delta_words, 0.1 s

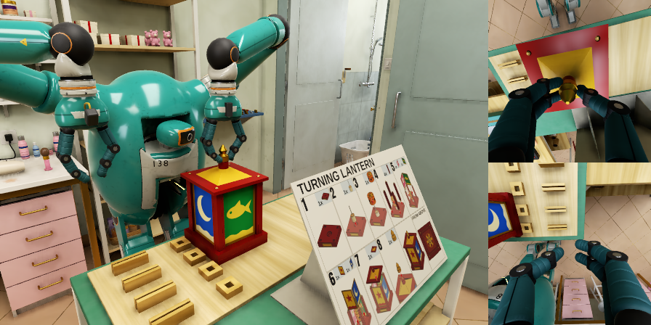R -301 197 569, 0 100 0, -76 0 -65, 16, tips 0 -17 145, 12 16 147, -12 16 147. L -51 210 725, -1 100 0, 91 1 41, 17, tips 0 17 145, 12 -18 146, -12 -16 146. Base. Camera 459, 0 30 95, 100 1 0

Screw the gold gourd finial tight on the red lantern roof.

R right 0 close 1t500500500i500500500m500500500 L near 1 cw 23 close 14t500487495i500511496m500510497 B500500500
